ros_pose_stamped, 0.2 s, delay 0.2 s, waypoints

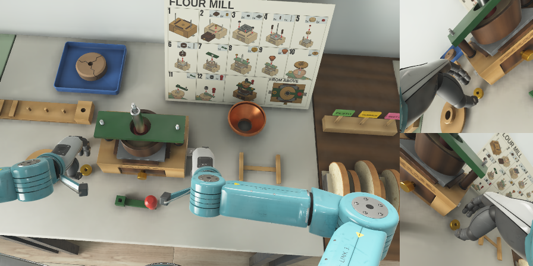R 401 -119 55, 0 1 -100, 100 1 0, 44, tips 15 17 124, 23 77 125, 6 77 125. L 406 184 61, 0 0 -100, -100 0 0, 44, tips 15 -17 124, 24 -76 125, 6 -76 125. Base. Camera 119 -123 918, 42 1 -91, 6 -100 2
right_pose: {position: {x: 0.4010, y: -0.1193, z: 0.0546}, orientation: {x: -0.705, y: -0.709, z: -0.004, w: 0.002}}
right_gripper: {position: 0.0444}
right_thumb: {thumb_x: 0.0145, thumb_y: 0.0174, thumb_z: 0.1244}
right_index: {index_x: 0.0234, index_y: 0.0766, index_z: 0.1255}
right_middle: {middle_x: 0.0061, middle_y: 0.0769, middle_z: 0.1250}
left_pose: {position: {x: 0.4056, y: 0.1838, z: 0.0610}, orientation: {x: 0.707, y: -0.707, z: 0.001, w: 0.001}}
left_gripper: {position: 0.0441}
left_thumb: {thumb_x: 0.0152, thumb_y: -0.0170, thumb_z: 0.1239}
left_index: {index_x: 0.0238, index_y: -0.0760, index_z: 0.1253}
left_middle: {middle_x: 0.0062, middle_y: -0.0762, middle_z: 0.1252}
base: {forward: 0.0000, left: 0.0000, turn_left: 0.000}

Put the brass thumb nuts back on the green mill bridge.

right_pose: {position: {x: 0.4011, y: -0.1194, z: 0.0545}, orientation: {x: -0.705, y: -0.709, z: -0.004, w: 0.005}}
right_gripper: {position: 0.0458}
right_thumb: {thumb_x: 0.0146, thumb_y: 0.0160, thumb_z: 0.1245}
right_index: {index_x: 0.0234, index_y: 0.0771, index_z: 0.1255}
right_middle: {middle_x: 0.0060, middle_y: 0.0776, middle_z: 0.1250}
left_pose: {position: {x: 0.4043, y: 0.1850, z: 0.0554}, orientation: {x: 0.707, y: -0.707, z: 0.000, w: 0.000}}
left_gripper: {position: 0.0461}
left_thumb: {thumb_x: 0.0152, thumb_y: -0.0169, thumb_z: 0.1245}
left_index: {index_x: 0.0241, index_y: -0.0769, index_z: 0.1254}
left_middle: {middle_x: 0.0061, middle_y: -0.0777, middle_z: 0.1253}
base: {forward: 0.0003, left: 0.0000, turn_left: 0.000}
